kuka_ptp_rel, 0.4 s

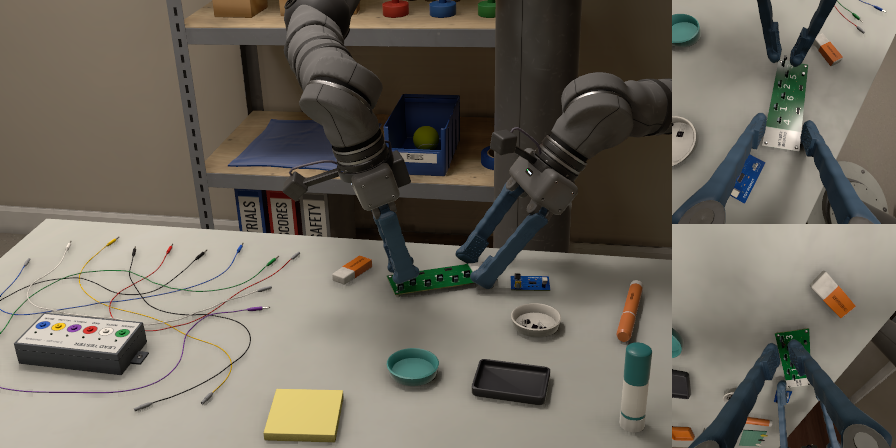R joints 60 13 -49 49 99 -113 -53, 648 -126 42, -11 23 -97, -90 -43 0, 13. L joints 34 14 -43 85 71 -79 -4, 590 -35 20, 27 -57 -78, -90 -43 0, 48. Camera 1670 95 644, -85 -26 -46, -25 97 -7

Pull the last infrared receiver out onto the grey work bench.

R: PTP_REL {A1 -0.92, A2 -0.47, A3 -0.05, A4 -1.19, A5 -1.75, A6 2.28, A7 -1.52}
L: GRIP(38.4)
